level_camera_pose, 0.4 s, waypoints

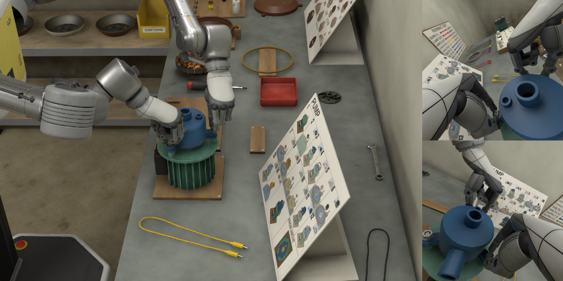R -151 1073 1470, 3 99 11, 96 0 -28, 3, tips 16 36 134, 17 65 134, 7 47 77, -11 44 68. L -37 1072 1526, -12 99 -2, -25 -1 97, 4, tips 16 -35 134, 17 -65 135, 7 -47 70, -11 -45 61. Base. Camera 1246, -2 59 81, 100 4 0
R462768618503599511596500472003t500500500i500500500m500500500r500500500 L491768632488599498475499597004t500500500i500500500m500500500r500500500 B500500500

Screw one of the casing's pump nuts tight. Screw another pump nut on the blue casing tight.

R462768617500599513600500496008t499496501i499504502m500499503r500500503 L491768632489599494453500588004t500499500i500502499r500500499 B500499500
